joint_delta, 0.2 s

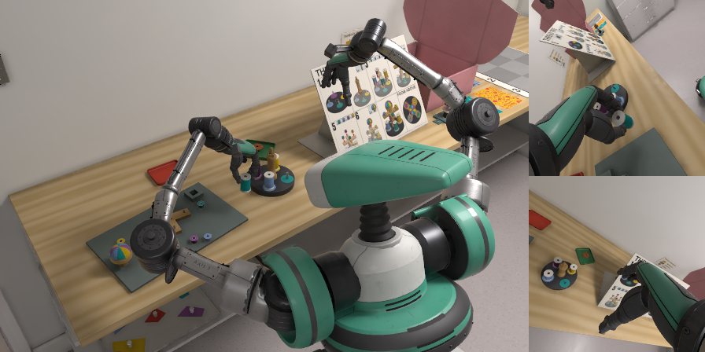R joints 152 41 -83 85 -89 99 -136, 573 -168 323, 0 0 -100, 100 0 0, 96, tips 15 -12 123, 21 106 124, 4 106 125, -13 107 122, -28 104 102. L joints 121 48 -78 92 116 -77 -29, 572 111 127, -1 0 -100, -24 97 0, 22, tips 15 -27 124, 24 -64 126, 6 -64 125, -10 -41 57, -21 -40 52. Torso joints 79. Base. Camera -442 521 960, 72 -33 -61, -42 -91 -1

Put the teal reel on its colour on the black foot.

R502499501498501502499500 L520411484436489517523485t501488497i498507498m500505498r500499499l500499499 T499 B500500500
